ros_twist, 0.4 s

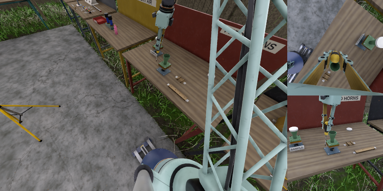R 819 489 262, 5 9 -99, 100 0 5, 31. Camera 43 242 710, 49 25 -84, 45 -89 0

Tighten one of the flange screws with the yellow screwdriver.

twist: {linear: {x: 0.001, y: -0.076, z: 0.019}, angular: {x: -0.08, y: 0.11, z: 0.62}}
gripper: {position: 0.000}
